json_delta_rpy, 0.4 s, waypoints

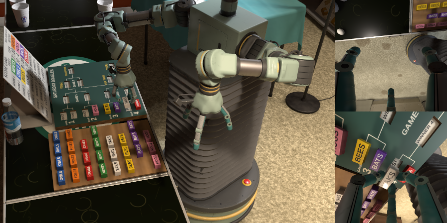R 389 -185 768, -4 8 -100, -91 42 7, 27, tips 0 -24 147, 16 12 145, -16 12 145. L 495 365 1044, 0 0 -100, 0 -100 0, 142, tips 0 82 147, 71 -41 147, -71 -41 147. Base. Camera 1267 1038 1928, -52 -57 -63, -76 65 5

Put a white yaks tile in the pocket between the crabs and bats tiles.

{"right": {"position": {"x": -14.8, "y": -6.3, "z": -18.5}, "rotation": {"roll": 1.7, "pitch": 1.2, "yaw": 0.0}, "grip": 0.08, "thumb": {"thumb_x": 0.0, "thumb_y": 7.1, "thumb_z": -2.3}, "index": {"index_x": -2.4, "index_y": -4.0, "index_z": -1.6}, "middle": {"middle_x": 2.4, "middle_y": -3.9, "middle_z": -1.3}}, "left": {"position": {"x": 0.5, "y": -0.1, "z": -0.3}, "rotation": {"roll": 0.1, "pitch": 0.0, "yaw": 0.0}}, "base": {"forward": 0.0, "left": 0.1, "turn_left": 0.0}}
